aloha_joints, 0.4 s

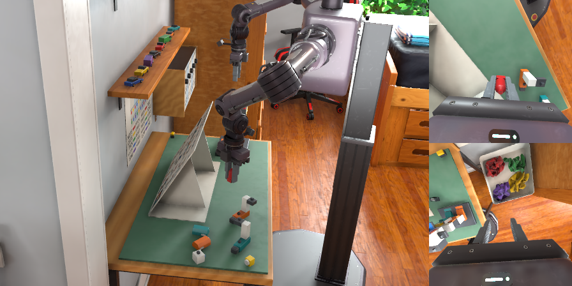R joints 115 58 -128 106 -71 8 -47, 457 -310 250, 0 0 -100, 5 -100 0, 44. L joints 79 86 -117 126 -57 -22 6, 274 334 116, 0 0 -100, -89 46 0, 19. Torso joints 760. Base. Camera -101 1712 954, 27 -85 -45, -94 -32 4
[1.375, 1.496, -2.048, 2.194, -1.002, -0.388, 0.109, 0.18, 2.012, 1.005, -2.234, 1.850, -1.236, 0.140, -0.828, 0.40, 0.760, 0.000, 0.000, 0.000]

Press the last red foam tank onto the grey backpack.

[1.429, 1.139, -1.898, 2.344, -1.274, -0.363, 0.861, 0.13, 2.013, 1.006, -2.234, 1.851, -1.236, 0.139, -0.828, 0.40, 0.761, 0.000, 0.000, 0.000]
